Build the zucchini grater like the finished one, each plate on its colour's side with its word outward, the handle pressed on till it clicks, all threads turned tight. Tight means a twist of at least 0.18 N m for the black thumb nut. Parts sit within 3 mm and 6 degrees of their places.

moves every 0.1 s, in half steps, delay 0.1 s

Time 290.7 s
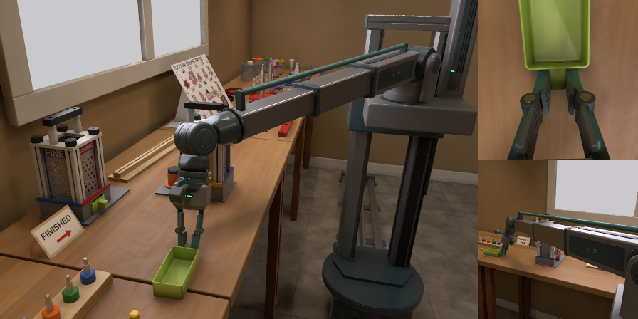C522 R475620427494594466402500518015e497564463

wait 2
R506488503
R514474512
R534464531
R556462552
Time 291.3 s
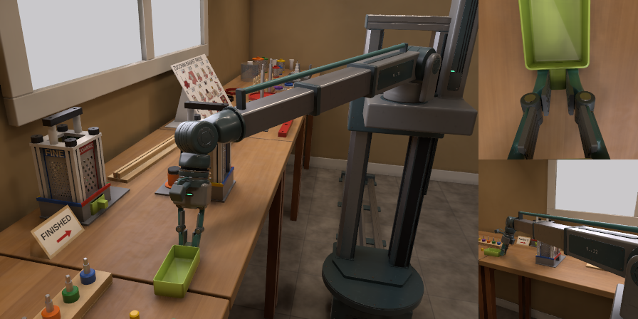C522 R476618427494594466402500518015e498563463

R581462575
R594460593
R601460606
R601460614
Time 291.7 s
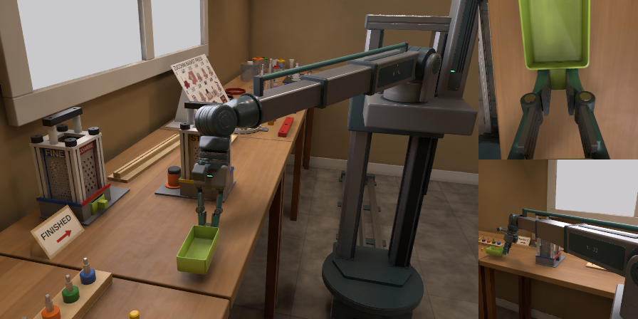C522 R487612438494594466402500518015e509557474

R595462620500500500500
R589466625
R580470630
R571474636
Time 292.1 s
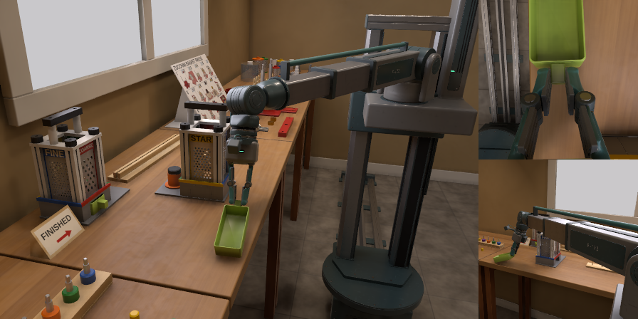C522 R503605458494594466402500518015e526551494

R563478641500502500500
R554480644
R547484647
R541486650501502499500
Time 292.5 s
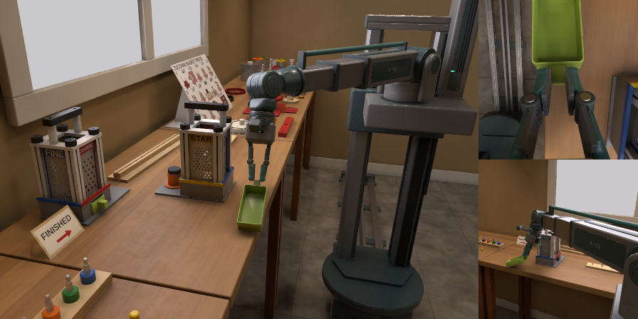C522 R514601482493594466402500519011e538548517

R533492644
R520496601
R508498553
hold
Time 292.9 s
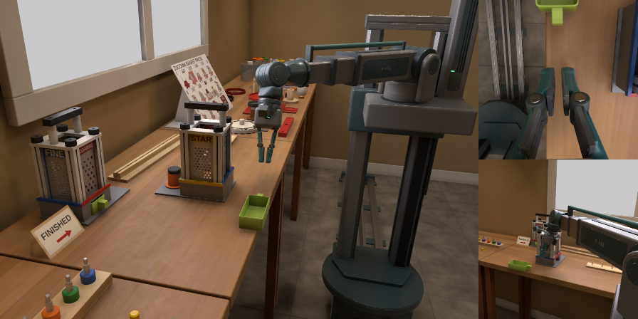C522 R520599506493594466402500519007e545546538

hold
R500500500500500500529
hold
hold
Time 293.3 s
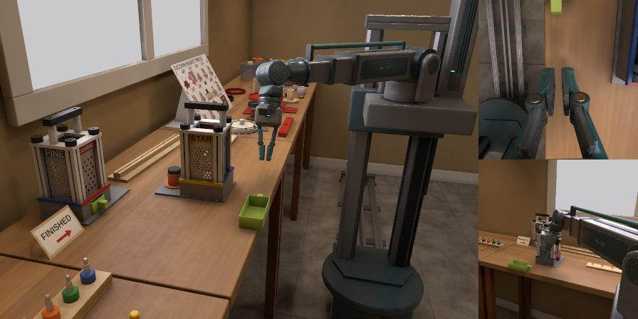C522 R520599508494594466402500519007e545546540

hold
hold
hold
hold
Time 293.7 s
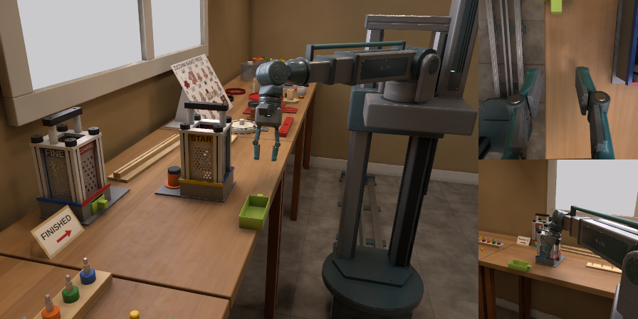C522 R520599508494594466402500519036e546546540

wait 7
R497510479
R493520457500502500500
R488534432501504501500
R484540422501506501500
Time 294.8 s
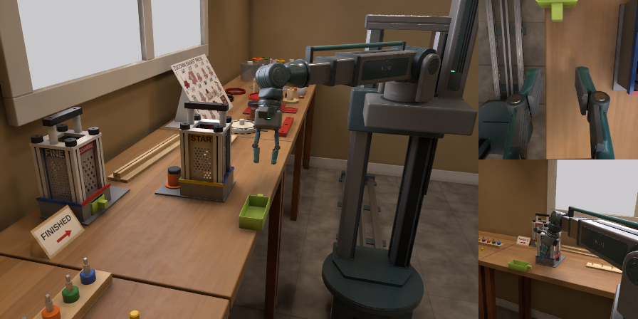C522 R520601504493594466402500520036e545547537

R484542424
R488538437
R493538457
R495532474
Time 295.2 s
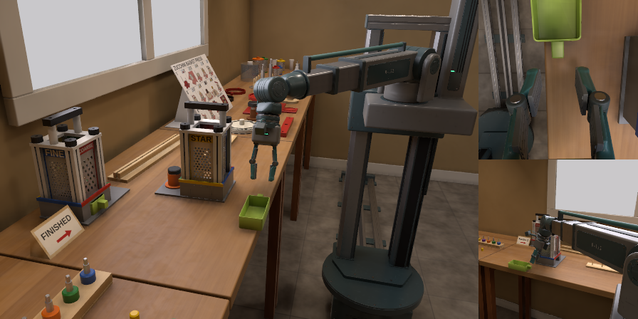C522 R518608491492594467402500522036e543553526

R498522489
R499512496
hold
hold
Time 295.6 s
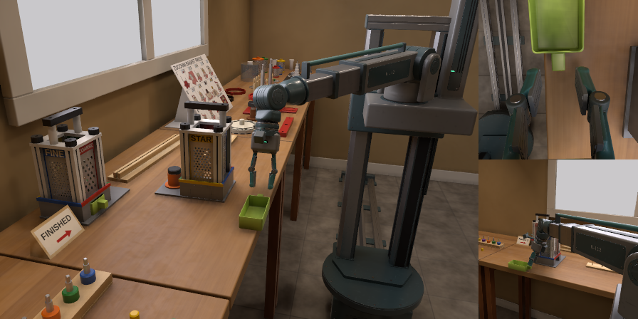C522 R517612489492594467402500522036e542556523

hold
R499518493499502499500
R496536487
R495548483
R495544483
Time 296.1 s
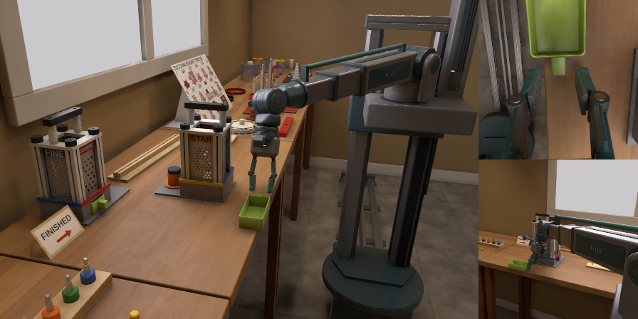C522 R517615488492594466403500523036e541558522

R499528490
hold
R500504500
R500502500501500499472
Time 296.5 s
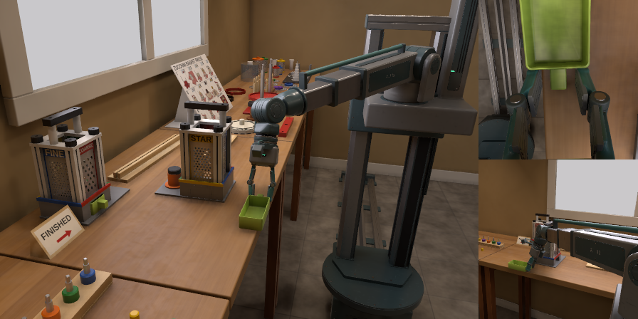C522 R516620486492594466403500523036e541563520

hold
hold
hold
hold
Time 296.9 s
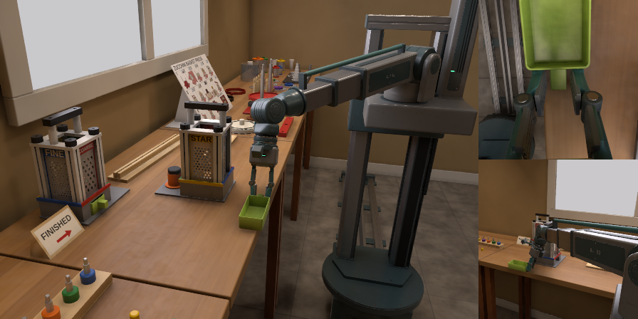C522 R516620486493594467403501523019e540563520

hold
hold
hold
hold
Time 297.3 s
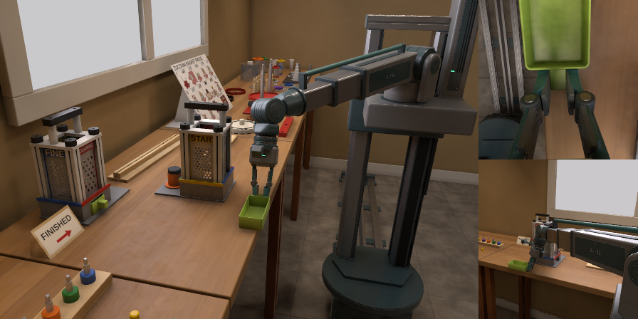C522 R516620486493594467403501523015e540563520

hold
R494486508
R491474522
R488466555
R492466589
R501474622
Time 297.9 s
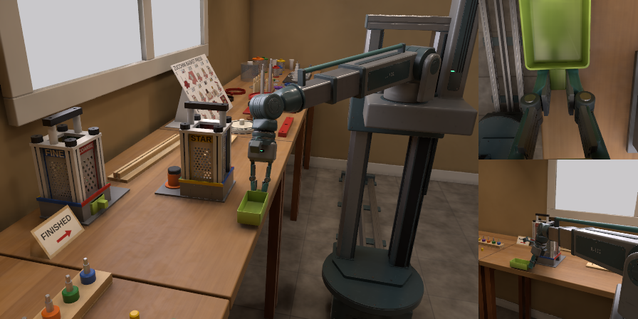C522 R515617490493594467403501523015e539561523

R512480645
R520488656
R524494661
R525496659
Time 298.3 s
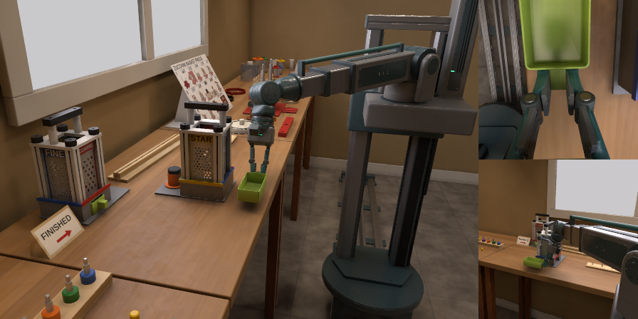C522 R516613512493594466403501523015e542557543

R521498658
R507500652
R488502640
R455502610
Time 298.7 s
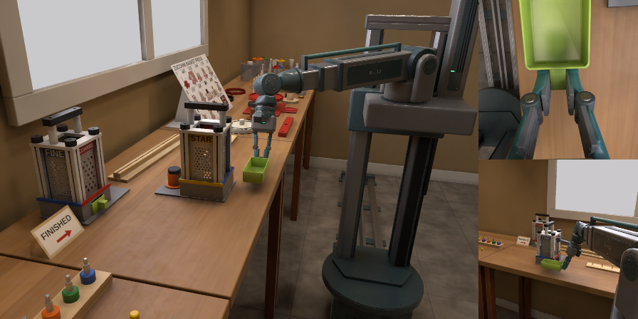C522 R519612539493594466403501523015e547557566

R423502579
R392502546
R379504522
R387508507
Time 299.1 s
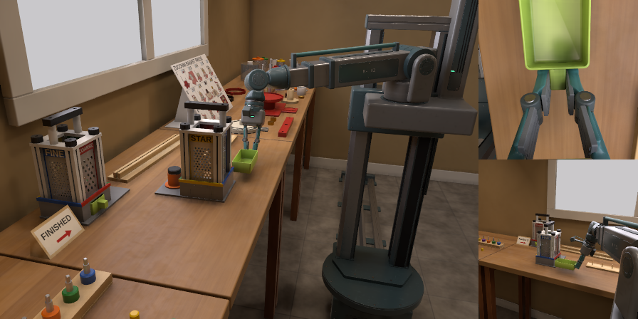C522 R509613555493594467403501523015e537557579

R408512501501500501500
R443520498
R472526499
R490522498
